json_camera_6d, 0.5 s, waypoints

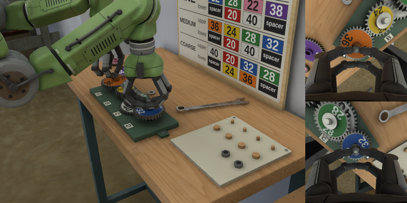R -13 14 838, 7 88 47, 98 2 -19, 12, tips 18 -14 131, 18 14 131, -18 6 128, -18 -6 128. L -134 -83 1039, 7 88 47, -36 46 -81, 11, tips 18 14 131, 18 -13 131, -18 -6 127, -18 7 128. Base. Camera 466, -7 -88 -47
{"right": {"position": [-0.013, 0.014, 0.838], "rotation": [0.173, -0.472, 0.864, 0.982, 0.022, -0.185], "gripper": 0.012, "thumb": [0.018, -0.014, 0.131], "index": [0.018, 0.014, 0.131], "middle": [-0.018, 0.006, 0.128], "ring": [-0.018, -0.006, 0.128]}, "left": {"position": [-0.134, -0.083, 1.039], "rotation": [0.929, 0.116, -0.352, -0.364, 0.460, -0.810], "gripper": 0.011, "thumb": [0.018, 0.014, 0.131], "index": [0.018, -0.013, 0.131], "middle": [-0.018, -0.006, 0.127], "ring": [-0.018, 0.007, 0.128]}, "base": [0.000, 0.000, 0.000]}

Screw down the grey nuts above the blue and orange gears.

{"right": {"position": [-0.004, 0.013, 0.838], "rotation": [-0.324, -0.423, 0.846, 0.944, -0.208, 0.258], "gripper": 0.020, "thumb": [0.018, -0.019, 0.131], "index": [0.018, 0.018, 0.131], "middle": [-0.018, 0.010, 0.128], "ring": [-0.018, -0.010, 0.128]}, "left": {"position": [-0.135, -0.078, 1.030], "rotation": [0.990, -0.116, 0.079, 0.123, 0.458, -0.880], "gripper": 0.019, "thumb": [0.019, 0.019, 0.131], "index": [0.018, -0.018, 0.131], "middle": [-0.018, -0.010, 0.128], "ring": [-0.018, 0.010, 0.128]}, "base": [-0.001, 0.000, 0.000]}
